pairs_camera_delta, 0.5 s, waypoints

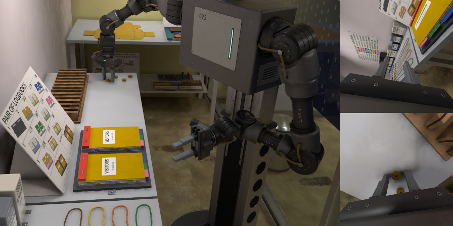R -320 -181 1963, -5 89 46, -86 -27 43, 43. L 21 123 1182, -82 31 -48, 3 86 50, 40. Base. Camera 1616, 5 -89 -46

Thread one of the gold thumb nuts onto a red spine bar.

R: position x=+0 y=+0 z=+0 rotation rx=+0.0 ry=-0.1 rz=-0.2 grip=-30 | L: position x=+0 y=+0 z=+0 rotation rx=+0.0 ry=-0.1 rz=+0.0 | base forward=+0 left=+0 turn_left=+0.0
